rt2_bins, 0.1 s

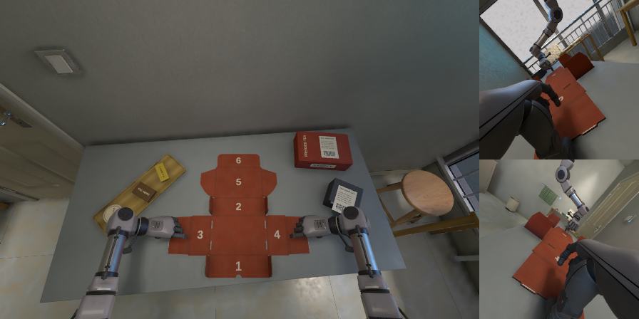R 334 -243 16, 0 31 -95, -1 95 31, 38, tips 15 9 115, 24 82 116, 5 43 74, -11 40 66, -27 38 59. L 333 251 17, 0 -30 -95, -1 95 -30, 38, tips 15 -10 115, 24 -82 115, 5 -44 74, -11 -40 66, -27 -38 59. Base. Head 0 63. Camera 223 0 905, 45 0 -89, 0 -100 0

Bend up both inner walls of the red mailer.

0 128 128 131 128 128 128 156 128 128 128 128 128 128 128 128 128 128 128 128 128 128 128 128 128 131 128 128 128 158 128 128 128 128 128 128 128 128 128 128 128 128 128 128 128 128 128 128 128 128
